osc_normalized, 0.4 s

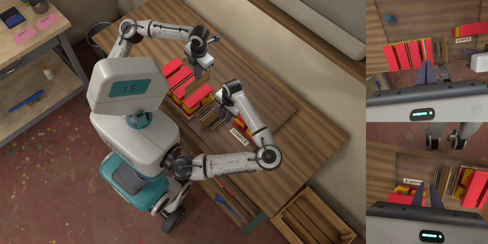R 385 -204 169, 0 -1 -100, 14 99 -1, 20. L 417 -11 296, 0 0 -100, -14 -99 0, 3. Base. Camera -222 -484 1458, 33 29 -90, 64 -77 -2

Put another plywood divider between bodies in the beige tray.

[0.088, 0.418, -0.054, 0.000, 0.000, 0.000, 0.69, 0.085, 0.592, 0.021, 0.000, 0.000, 0.000, 1.00, 0.000, 0.000, 0.000]
